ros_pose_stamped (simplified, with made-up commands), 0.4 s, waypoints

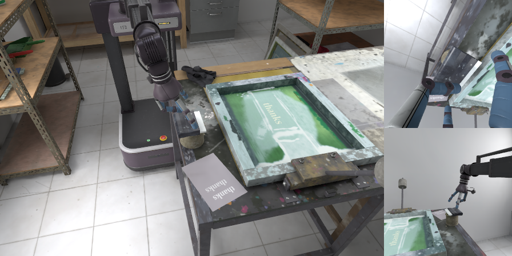R 752 92 128, 0 22 -98, 1 98 22, 121, tips 0 18 125, 81 46 141, -81 47 141. Camera 1415 21 678, -72 13 -68, 20 98 -2
pose: {position: {x: 0.7521, y: 0.0919, z: 0.1278}, orientation: {x: -0.003, y: -0.994, z: -0.109, w: 0.001}}
gripper: {position: 0.1205}
thumb: {thumb_x: 0.0000, thumb_y: 0.0181, thumb_z: 0.1251}
index: {index_x: 0.0808, index_y: 0.0463, index_z: 0.1411}
middle: {middle_x: -0.0811, middle_y: 0.0466, middle_z: 0.1412}

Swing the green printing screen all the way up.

pose: {position: {x: 0.7520, y: 0.0919, z: 0.1341}, orientation: {x: -0.003, y: -0.994, z: -0.108, w: 0.001}}
gripper: {position: 0.1213}
thumb: {thumb_x: 0.0000, thumb_y: 0.0182, thumb_z: 0.1250}
index: {index_x: 0.0808, index_y: 0.0464, index_z: 0.1410}
middle: {middle_x: -0.0809, middle_y: 0.0464, middle_z: 0.1412}
